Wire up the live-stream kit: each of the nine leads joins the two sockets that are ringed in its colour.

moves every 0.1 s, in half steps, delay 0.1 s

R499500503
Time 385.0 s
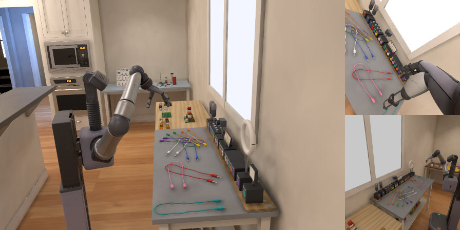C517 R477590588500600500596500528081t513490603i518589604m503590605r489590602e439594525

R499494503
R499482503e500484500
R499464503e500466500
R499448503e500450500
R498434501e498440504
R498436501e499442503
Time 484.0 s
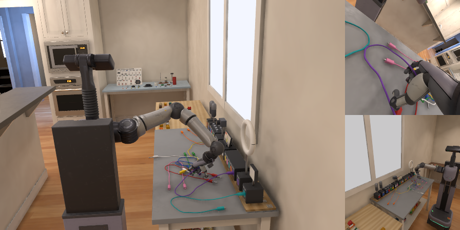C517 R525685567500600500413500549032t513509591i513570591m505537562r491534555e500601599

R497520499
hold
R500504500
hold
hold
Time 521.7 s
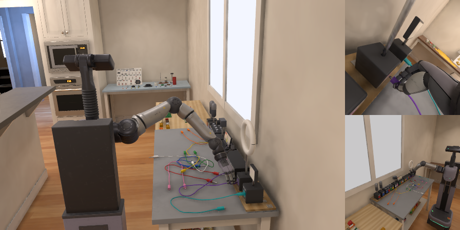C517 R567682552526597499514495401008t513528605i517548606m503549605r489543602e497594600

R505498501
R509498504
R511498503
R512498504i500495498
R512498504t500498502i500500501m500499501
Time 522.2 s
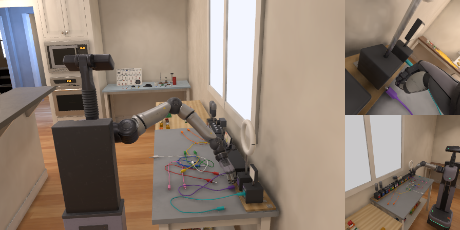C517 R569682553526596499515495401000t512536603i517544605m503546604r490542602e498595600

R509498504t500500501i500498500m500497501
R507498503t500502501i500498500m500497501
Rt501505499i500496499m500499500
Rt502515494i499491497m501497498
Rt503522489i499485494m501494497
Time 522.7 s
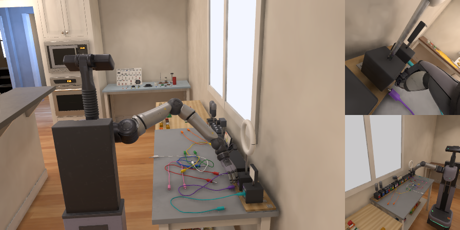C517 R571682553526596499515495401000t512537604i517543606m503543605r490542602e498596599

R488498503t503517492i499489495m500497498r500502501
R473498505503502501500t502502498i501499499m500504500r500508501
R457498507505504501500t502487500i502511500m500511500r500511500
R451498508507506500500t501483501i502514500m500512501r500508499
R455498506507506500500i501511500r500508500
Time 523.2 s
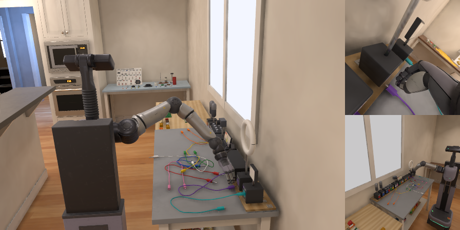C517 R566682554526597500514496401004t512533603i517549606m504550605r490550602e497594601

R462498507505504501500
R474498504
hold
Rt500500501i499499500
hold
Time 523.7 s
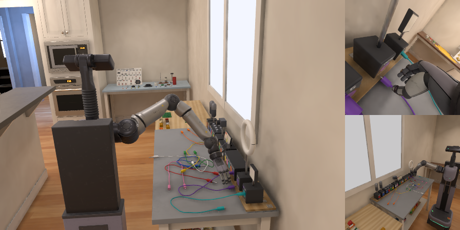C517 R560682555525597502512500401022t512522605i518556606m503556605r489556602e494591602

hold
hold
R510516501502496492500
R523532503503492486500
R525544503504492484500
R521544504
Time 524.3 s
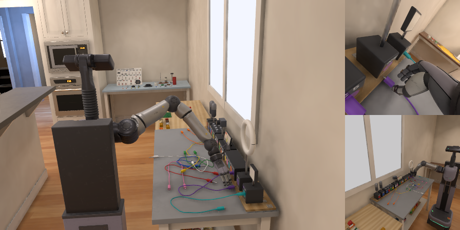C517 R563686555531595505515500401021t512522605i517556606m503556605r489556602e496595603

R512536500
R504526500
hold
hold
hold
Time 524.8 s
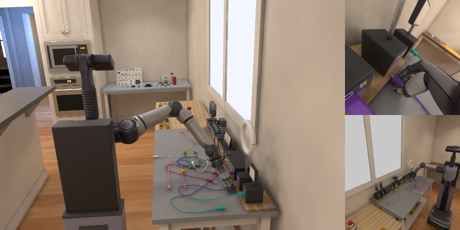C517 R565691556533594506516501401021t512522605i517556606m503556605r489556602e497600603

hold
R500500500t500507500i500494500m500494500r500495500
hold
Rt500507500i500493500m500494500r500494500
R498496501t500503500i500495500m500494500r500494500
Rt501508498i500496499m500498499r500493500
R496494500t502519493i500491496m500496497
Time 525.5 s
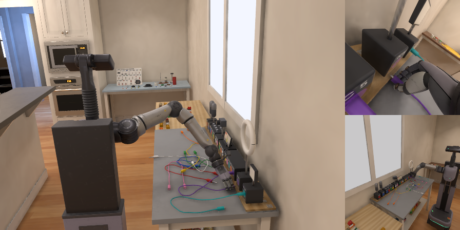C517 R565691556533594506516500401011t512526606i517550606m503550606r489548603e497600603

R490482499t503528487i499486493m500494496
R480470498498502501500t504531485i499482492m501490496r501495498
R461454493495506508500t503529486m501490496
R444446489492512514500
R436444487492514519500
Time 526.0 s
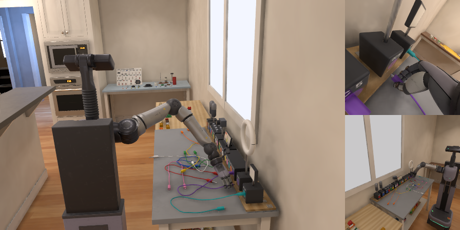C517 R561686555531595504514499401008t514530605i518551606m504550605r490545602e494594604

R439450488492514519500t503529486
R452462489495512515500
R465474493495510510500
R481484495497506507500e495484496
R490492499
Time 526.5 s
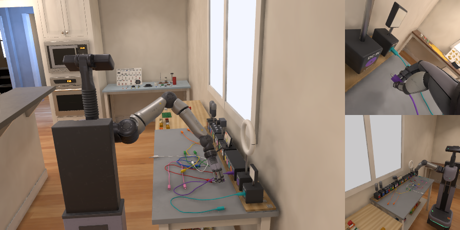C517 R551678552521598497505496400008t514529605i518551606m504549605r490544602e490587606

hold
hold
hold
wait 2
R516506500500496500500
R535512500500490500500
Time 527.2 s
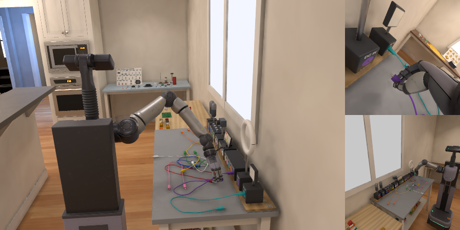C517 R550678552519598496505495400008t514529605i518551606m504549605r490544602e491587605

R555520502500486500500
R565524503500484500500
R562518502500488500500
R550512502500492500500
R536504502
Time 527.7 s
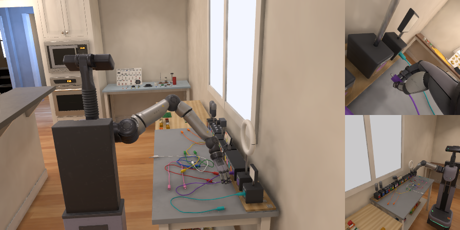C517 R562682553519598498513495401008t514529605i518551606m504549605r490544602e497593600

R524500502
R513498502502498499500
hold
hold
hold
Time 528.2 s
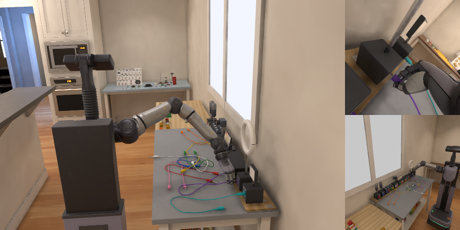C517 R566683553519598499515496401008t514529605i518551606m504549605r490544602e498594599

hold
R500498500498502501500
R503498501
R507498500
R510498501
R511498503
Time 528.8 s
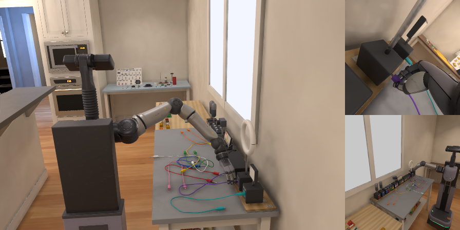C517 R567683553519598498514496401008t514529605i518551606m504549605r490544602e498595598

R515498505500500500500
R517498506
R519498508
R521498508
R522498510
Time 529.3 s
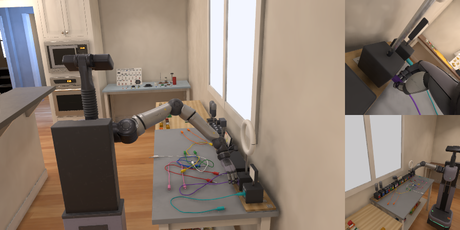C517 R569682553518598498514495401008t513530605i518551606m504549605r490544602e500596597

R522500510
R524498513
R527498514
R531498516
R531498516
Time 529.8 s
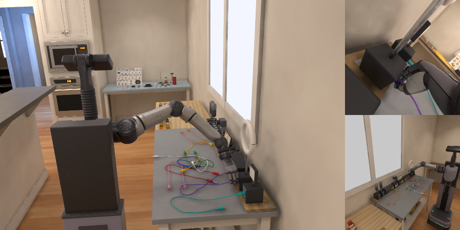C517 R571683553517599497513495401008t509530604i518551606m504550606r490546603e501598596

R534498517
R536498518
R540498520
hold
R507506503500500500500
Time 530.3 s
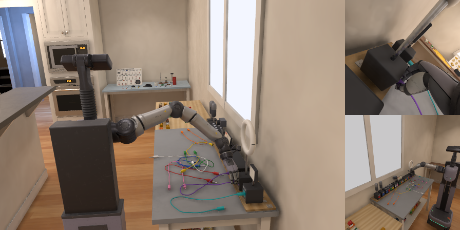C517 R571682553516599497512495401008t507530604i517551606m504551606r489547603e502600595

hold
hold
R508504505500498500500
hold
hold
R510506505t504517494i499489496m500494497r500497499
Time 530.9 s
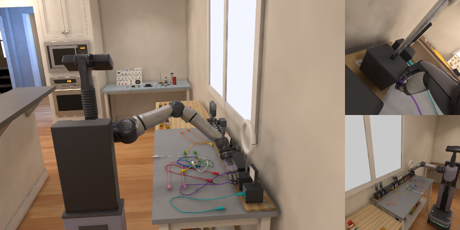C517 R571683553515599497511495401008t508530604i518551606m504550606r490546603e501599596

R512506504t500502500i500499500m500499500r500499500
Rt500499500i500501500m500501500r500502500
R508504505t501498500i501503500m500503500r500503500
Rt501497500i501504500m500504500r500504500
R502498503t502494500i501507500m500506500r500509500
R488484503t503495500i501507500m500503500r500510499
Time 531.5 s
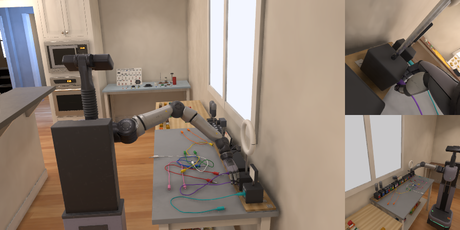C517 R571683553516599496511495401015t508526605i517553606m504554606r489551603e501599596

R467468503500496500500t503497500i501507500r501506499
R441452507500482500500t503500500r500501499
R420446515502464499500i500499500r500499500
R423460523502446499500i500497500m500500499
R439480530502434499500t501500500i500497500
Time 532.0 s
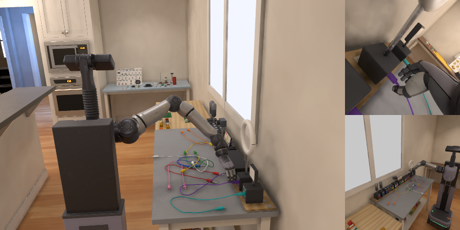C517 R562676555517599499524495403023t512522605i518559605m504556606r489557602e492586602

R454496532501428502500i500498500
R462502534501426502500
R462502534500426500500
R463502536502426499500
R462504537502424499500e495482487
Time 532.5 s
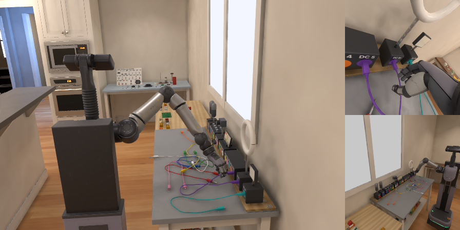C517 R553675562514599508569496428021t512522605i518556605m504556605r489557602e487578602

R463504536503424501500e500486484
R463504536503424501500
R463502536503426501500
R463502536503426501500
R463502536501426502500
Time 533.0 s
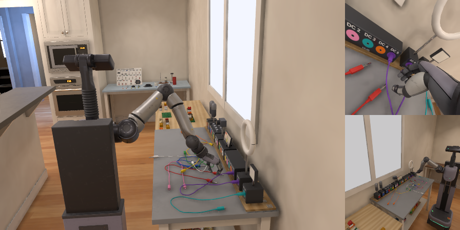C517 R545676570508599515597497474021t512522605i518556605m504556605r489557602e487576599

R463504536501424502500
R463504536501424502500
R463504536501424502500
R464502538501426502500
R464502538501426502500
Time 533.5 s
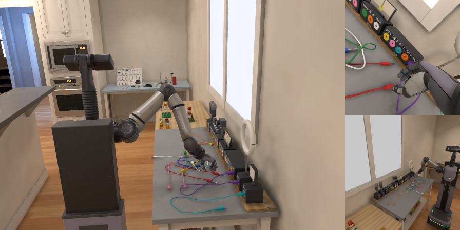C517 R538677577497599517596498529021t512522605i518556605m504556605r489557602e490576596

R464502538501426502500
R464502538501424502500
R463504536501424502500
R462504537501426502500
R463504539501426502500
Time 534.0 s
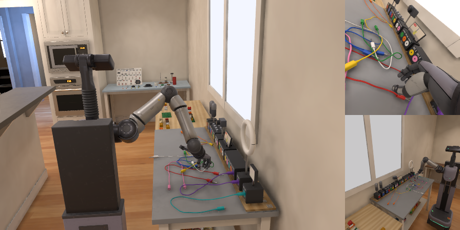C517 R530678585488598513567499574021t512522605i518556605m504556605r489557602e492579595

R463502539500426500500
R464502538500424500500
R464502538500426500500
R463502539499426503500
R463502539498426501500e497506514
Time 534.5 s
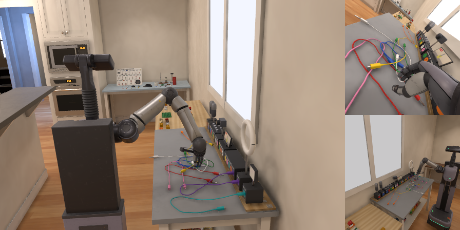C517 R523679593482598504519499598021t512522605i518556605m504556605r489557602e492581598

R463502539498424501500
R463504539500424500500
R462504537498426501500
R464502533498434501500
R471502529498444501500
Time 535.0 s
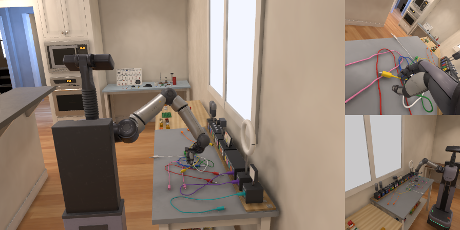C517 R515680600482598493465500594021t512522605i518556605m504556605r489557602e489582603

R478500522500458500500
R483500515500468500500
R487500510500480500500
R492500507500488500500
R495498503500494500500
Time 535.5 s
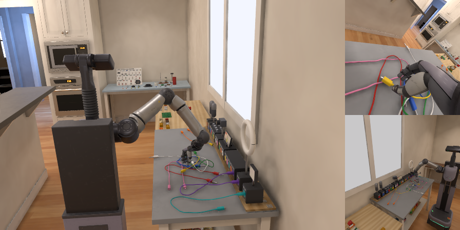C517 R511680604484598488441500581021t512522605i518556605m504556605r489557602e487583606

hold
hold
hold
hold
R484516493504494495500t500503499i500498499r500498500
R473532486508490490500t501508498i500495499m500498500e509500488
